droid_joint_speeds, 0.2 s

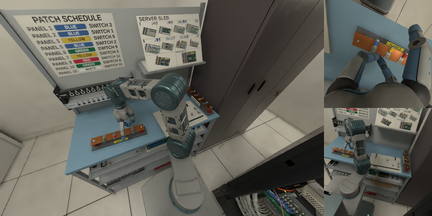R joints 14 -56 9 105 1 66 -28, 485 189 118, 0 -1 -100, 36 93 -1, 0, tips 0 -7 157, 105 0 152, 0 9 158, -105 0 152. Torso joints 549. Base. Camera 17 135 674, 67 -25 -70, -35 -94 0

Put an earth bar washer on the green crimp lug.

[-0.50, 0.06, 0.59, -0.79, 0.00, 0.20, 0.66, 1.00, 0.000, 0.000, 0.000, 0.000, 0.000, 0.000, 0.000, 0.000, 0.000, 0.000, 0.000, 0.000, 0.000, 0.000, 0.000, 0.00]
